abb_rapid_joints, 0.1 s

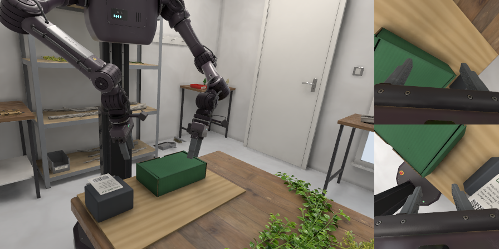R joints 64 28 -111 85 -45 -6 85, 384 -65 160, -10 26 -96, 83 -51 -23, 55. L joints 22 31 -40 74 -55 -32 132, 487 153 154, 16 -30 -94, 67 -67 32, 90. Torso joints 943. Base. Camera 1177 -292 517, -82 49 -29, 49 87 7
T_ROB_R: MoveAbsJ [63.7,28.5,-111.1,84.6,-45.2,-6.1,84.8], vmax, fine, tool0;
T_ROB_R: g_MoveTo 55.5;
T_ROB_L: MoveAbsJ [22.2,31.0,-40.5,73.7,-54.5,-32.2,132.0], vmax, fine, tool0;
T_ROB_L: g_MoveTo 90.2;
Set_torso [943.3];
Set_base [0.0,0.0,0.0];

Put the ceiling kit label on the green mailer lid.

T_ROB_R: MoveAbsJ [62.2,34.8,-108.6,83.6,-44.4,1.1,85.2], vmax, fine, tool0;
T_ROB_L: MoveAbsJ [20.6,30.0,-38.1,75.8,-55.1,-37.2,140.6], vmax, fine, tool0;
Set_base [0.1,0.2,0.0];
